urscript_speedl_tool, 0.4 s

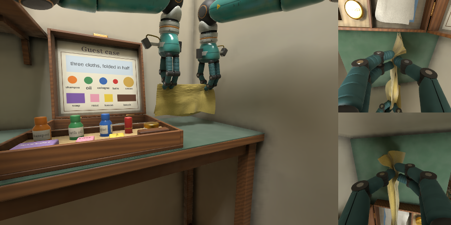R 144 -37 536, 7 96 26, 45 21 -87, 0, tips 0 -7 143, 12 8 145, -12 10 145. L -7 -37 463, -5 98 20, -42 -20 88, 0, tips 0 6 143, 12 -8 145, -12 -8 145. Base. Head 0 7. Camera 115, 0 12 99, 100 0 0

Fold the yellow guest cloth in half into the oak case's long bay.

speedl(in_tool([-0.016, -0.030, -0.037, 0.10, -0.02, -0.03]), a=5) # right
rq_move(255) # right
set_thumb([0.000, 0.000, 0.000]) # right
set_index([0.000, 0.000, 0.000]) # right
set_middle([0.000, 0.000, 0.000]) # right
speedl(in_tool([0.022, 0.025, -0.035, -0.10, 0.00, -0.04]), a=5) # left
rq_move(255) # left
set_thumb([0.000, 0.000, 0.000]) # left
set_index([0.000, 0.000, 0.000]) # left
set_middle([0.000, 0.000, 0.000]) # left
set_base([0.000, 0.000, 0.000])
set_head([0.00, 0.00])
